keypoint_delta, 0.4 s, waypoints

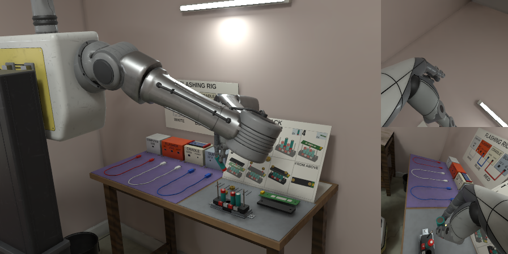R 78 463 1225, -19 98 -6, -29 1 96, 5, tips 16 35 134, 17 63 135, 7 49 68, -11 47 60. L -431 54 1621, 92 -17 36, 39 36 -84, 104, tips 9 10 133, 25 -112 135, 7 -113 135, -11 -113 131. Base. Camera 662, -2 27 96, 100 6 0

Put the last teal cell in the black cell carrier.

R560535480417473520432473513t501517494i503482493m500500500r500500500 L500500500500500500500500500 B500500500
